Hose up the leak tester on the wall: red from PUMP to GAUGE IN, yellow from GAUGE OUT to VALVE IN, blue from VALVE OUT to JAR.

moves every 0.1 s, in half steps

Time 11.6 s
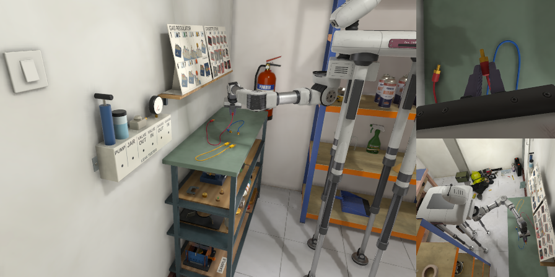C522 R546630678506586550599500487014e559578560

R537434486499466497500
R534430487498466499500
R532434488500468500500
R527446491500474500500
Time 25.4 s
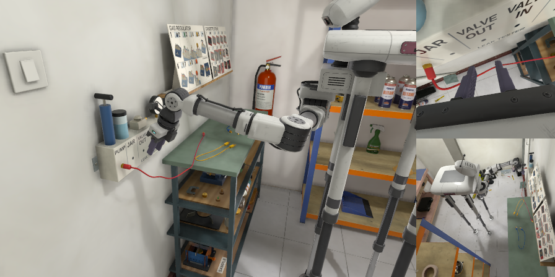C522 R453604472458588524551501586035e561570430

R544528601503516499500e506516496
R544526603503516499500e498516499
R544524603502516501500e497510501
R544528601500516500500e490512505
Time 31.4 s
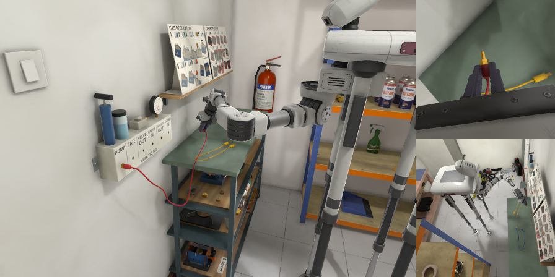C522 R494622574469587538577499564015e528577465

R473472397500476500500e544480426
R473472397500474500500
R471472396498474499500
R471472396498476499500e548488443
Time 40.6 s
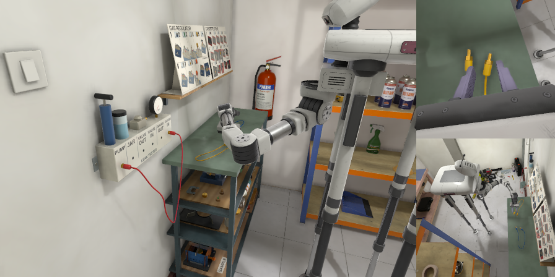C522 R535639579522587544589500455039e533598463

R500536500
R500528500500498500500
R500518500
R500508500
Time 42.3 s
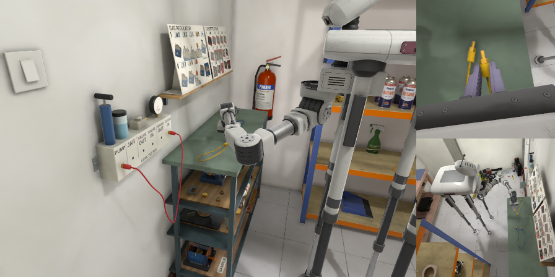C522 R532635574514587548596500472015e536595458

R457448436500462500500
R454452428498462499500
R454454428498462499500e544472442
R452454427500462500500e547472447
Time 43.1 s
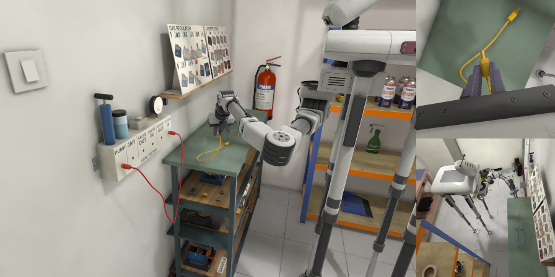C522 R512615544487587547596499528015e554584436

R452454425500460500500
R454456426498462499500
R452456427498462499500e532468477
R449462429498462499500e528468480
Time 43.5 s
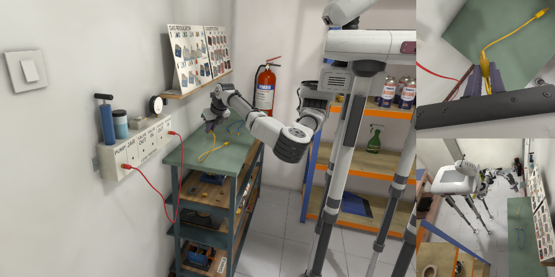C522 R503606530476587542586499551015e562579430

R447470430499462502500e524470487
R442482432499462502500
R436494436500460500500
R429508438500460500500
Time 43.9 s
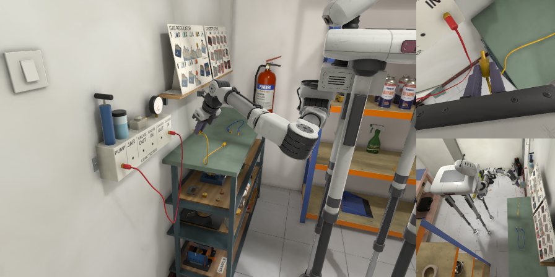C522 R489602514464587532565499576015e566574428

R425518441498462499500e492494504
R424522451498462499500e485488507
R421518465500462500500
R425512484500468500500
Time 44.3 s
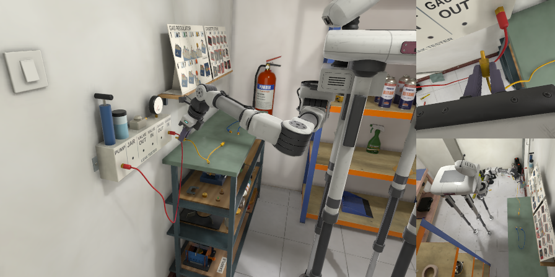C522 R472606505457588521542499591015e562573430

R434506502500476500500
R454502509497486501500
R478500507
hold
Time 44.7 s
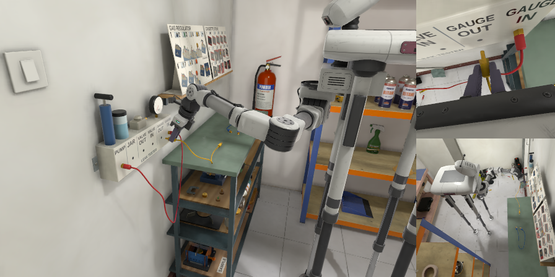C522 R464607506455588516534500594015e555572434

hold
hold
R492500504502500501500
R485500505e490496503
R483500507
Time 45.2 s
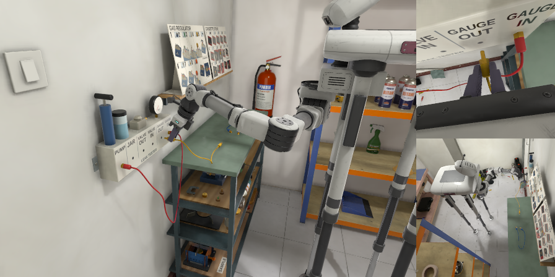C522 R463607506455588517534499594015e554572435

R483500505
R485502505
R485500505
R485500505499500502500
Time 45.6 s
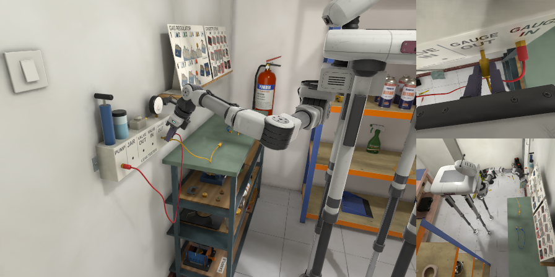C522 R460607507455588517534499594015e552571437

R485500505
hold
hold
hold
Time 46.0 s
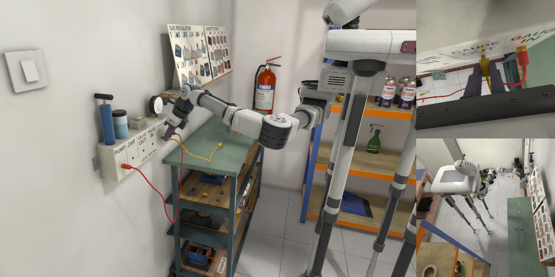C522 R458607508454587517534500594015e550572438

R492502504501500503500
R485502505
R481504506501500503500
R478504509
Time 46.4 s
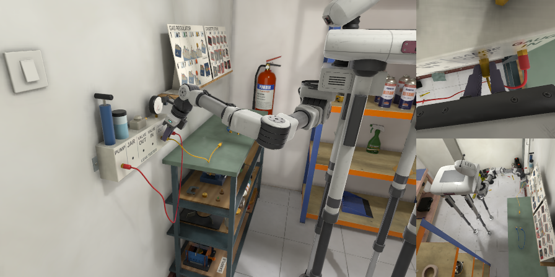C522 R456607509454587517534500594015e549572439

R478504507
R478504507502500505500
R476506506
hold
hold
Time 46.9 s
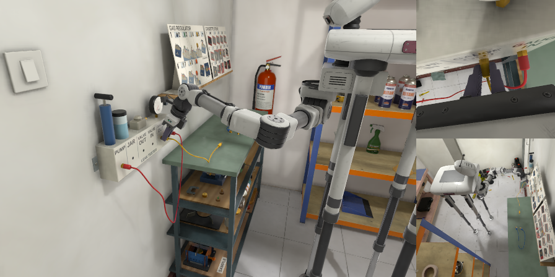C522 R456607509455588517534499594015e549572440

R486504503501500504500
R496502501501500503500
R500500500
R503500499499500502500
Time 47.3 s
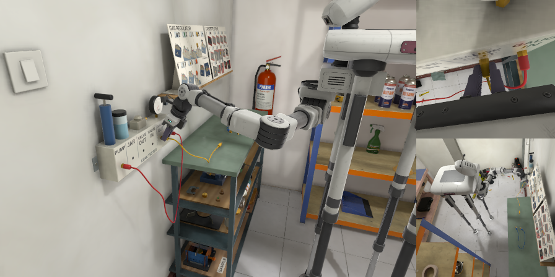C522 R456607509455587517534499594015e549572439

hold
hold
R503500499501500498516
Re503488499
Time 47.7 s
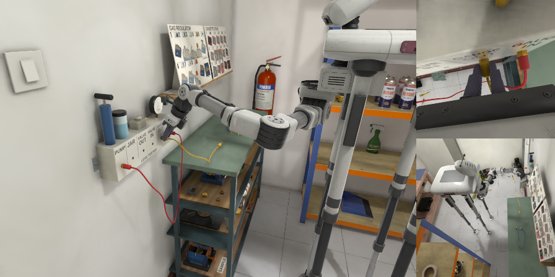C522 R456607509454587517534500594015e549572439

R503500499
hold
hold
hold
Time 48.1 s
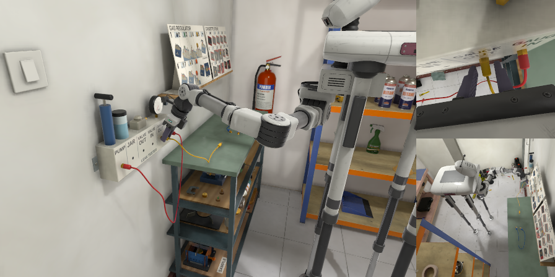C522 R456607508455588517534500594031e550571439

R502498501500500500504
R516476497500504500500
R532454499500510500500
R548450515500522500500
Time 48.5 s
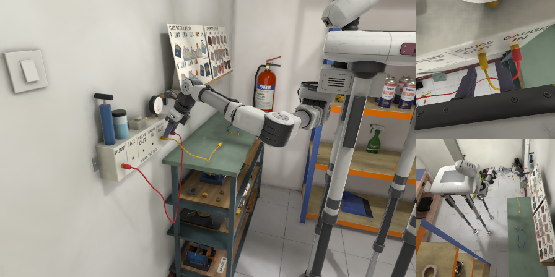C522 R461601509456588519539500592035e551569437

R556460539500534500500
R560478564500540500500e503498497
R563492580500540500500e495504502
R564504587500540500500e486512510
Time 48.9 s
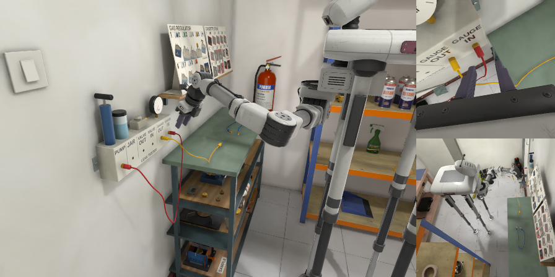C522 R474596522462587531563500578035e552569436

R562512586500540500500e483516513
R559522583502540501500e482518515
R556532580502540501500e479526518
R555544577501540498500
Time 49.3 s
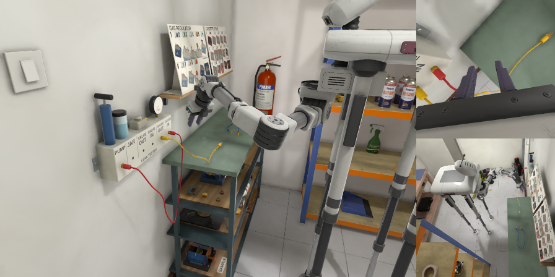C522 R487602540472587541583500556035e548573440

R554554575501540498500
R555558573502540501500e475536527
R555558573502540501500e475530529
R553558572500538500500
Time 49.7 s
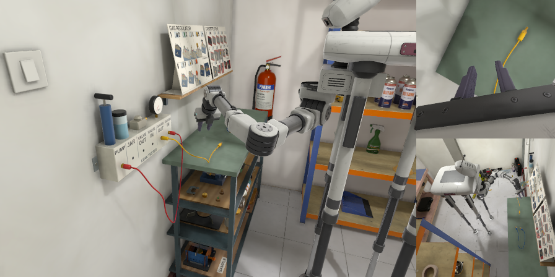C522 R498614555486587547596500529035e543580445

R553560572500540500500
R555562573500540500500
R555560573502540501500e470532547
R553558572502538501500
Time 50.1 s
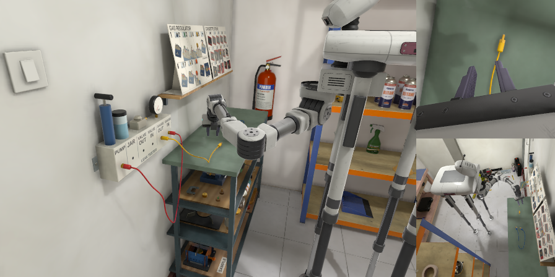C522 R508625569498587550600500504035e537588454

R551556570500538500500
R543548558500532500500
R531536543500524500500
R518518521
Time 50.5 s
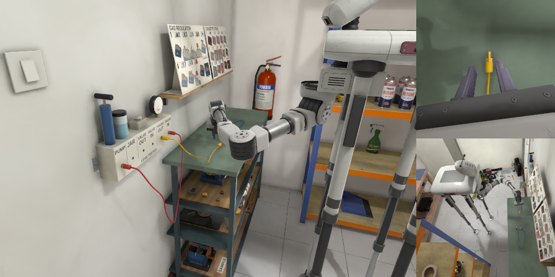C522 R518636582510587549598500479035e531594464

R506506506500504500500
hold
hold
R499516502
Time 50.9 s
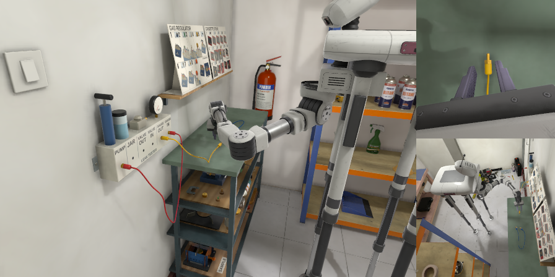C522 R518636582511587549598500479035e531595465

R501532503e504514499
R501540503e504514499
R502538501500498500500e506514496
R502532501
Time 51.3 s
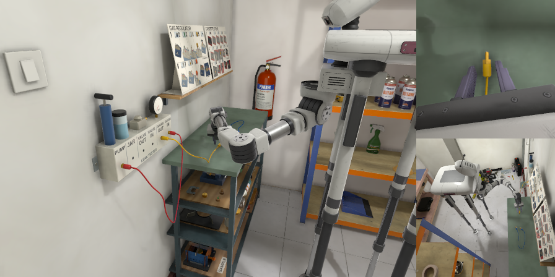C522 R519645583510587549598500480035e532598465

R502524501
R498514499
hold
R500502500
hold
R500502500500500500465
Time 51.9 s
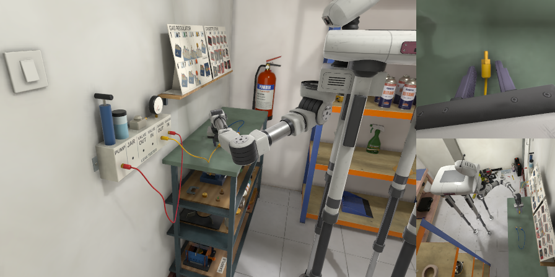C522 R519647583510587549598500480035e532599465

hold
hold
hold
hold
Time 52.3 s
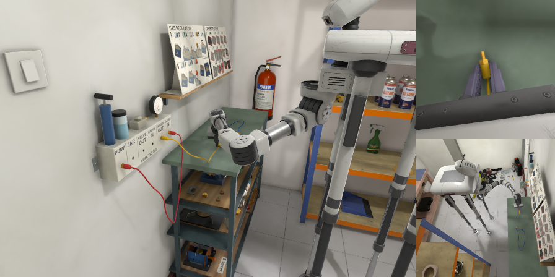C522 R519647583510586549598500480016e533599465

hold
R500498500
R499472497500496500500
R496444488500488500500
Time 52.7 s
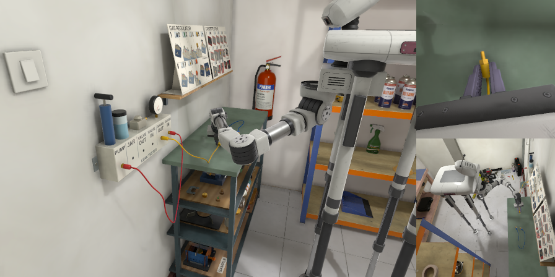C522 R518643582509586549598500482015e532599465

R487430459500478500500
R478432431500468500500e529458436
R472440411498464499500
R471446403498464499500
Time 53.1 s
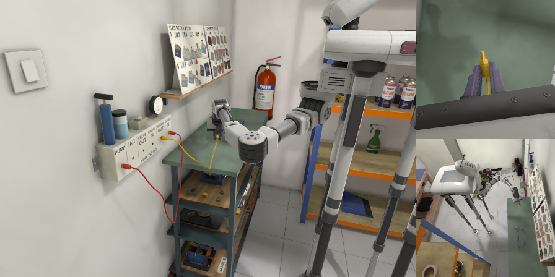C522 R514629567498587549600500505015e538591453

R470452400500466500500
R468452399500466500500e563476431
R468452399498466499500e564472436
R470452400498466499500e563470442
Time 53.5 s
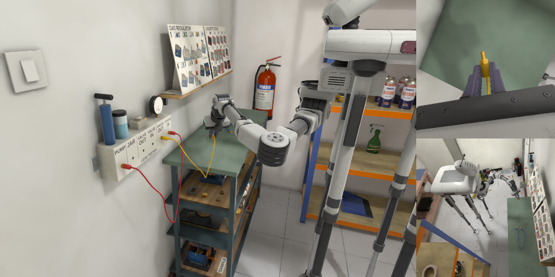C522 R508620548487587548596500527015e551586438

R468452399498466499500e560476451
R468452399500466500500e563476455
R468452399500464500500e561476460
R468452399500464500500e556476467
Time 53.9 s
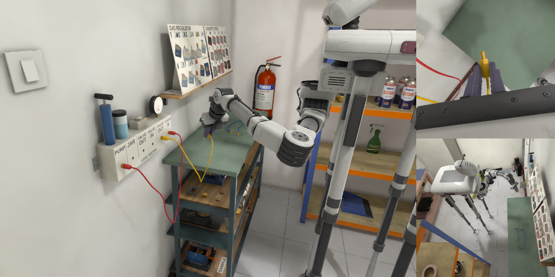C522 R500609524474587542584500554015e565581429

R462456399499464497500e548478473
R455464401499464497500e539478480
R441478404498462499500e526478488
R429492408498460499500e510484495
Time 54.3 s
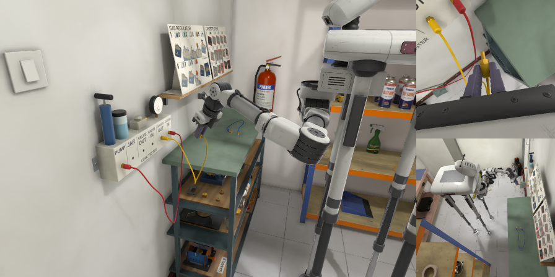C522 R489602503464588533567499574015e573576424

R417508419500462500500e495494502
R409518429499464502500e480492510
R401522443497464501500
R400520460498464499500
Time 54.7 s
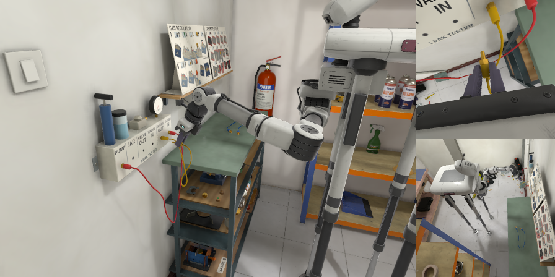C522 R472605490458588523547499588015e569575426

R412514483500472500500
R433506503499482502500
R462500510
hold
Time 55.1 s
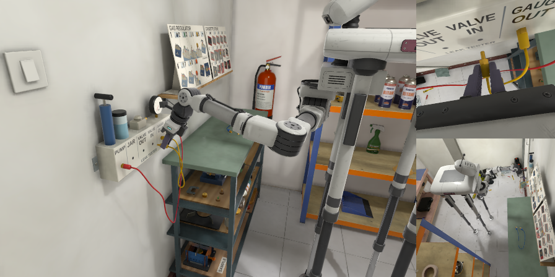C522 R458607489455588517534500594015e559574431

hold
hold
hold
hold
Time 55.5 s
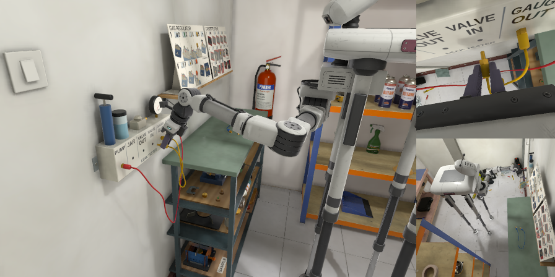C522 R458607489455588517534500594015e559574431

R501502503
hold
R499500502
Re501492498
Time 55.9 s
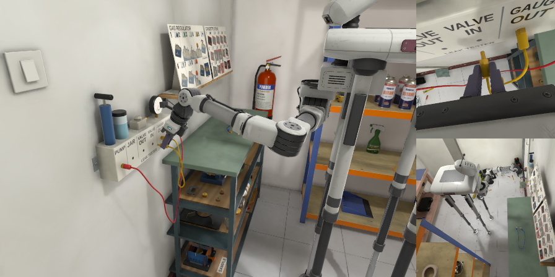C522 R458607489455588517534500594015e559574431

hold
hold
hold
R492500504
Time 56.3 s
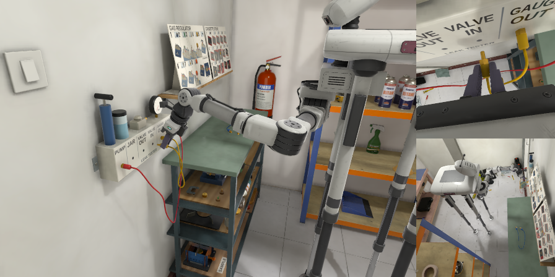C522 R458607489455588517534500594015e559573431

R483500505499498502500
R481500506
R483500507
R485500505
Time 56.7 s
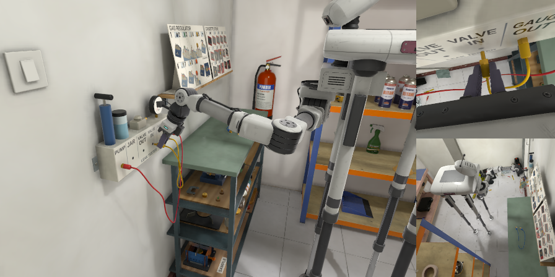C522 R454607491454587516534500594015e557573433

R485500505
R485500505502500501500
R487500506
R490502505
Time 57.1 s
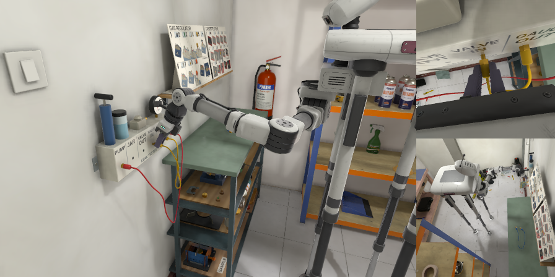C522 R452607491454587517533500594015e554574435

hold
hold
hold
R492502504501500503500
R485504507
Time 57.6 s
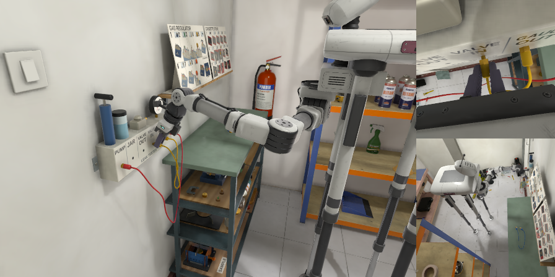C522 R451607492454587517533500594015e554574435

R480504508
R478504509
R478504509501500504500
R478506509
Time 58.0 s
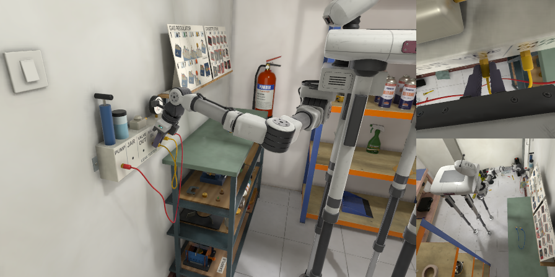C522 R450607492455588517533499594015e552574437

hold
hold
hold
R476506508
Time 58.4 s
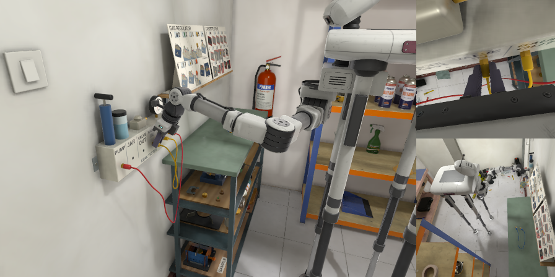C522 R450607492455588516533500594015e552574437

R473506509e497502503
R473506509504500508500e494502504
hold
hold
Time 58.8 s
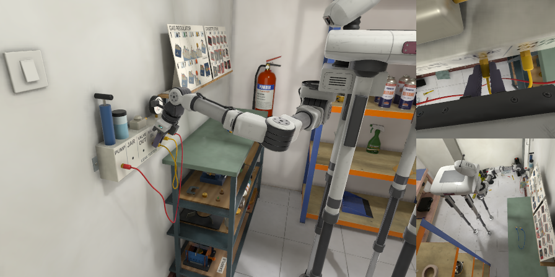C522 R450607492455588517534499594015e552573437

hold
R485504507502500505500
R495502502501500504500
R499502502499500502500
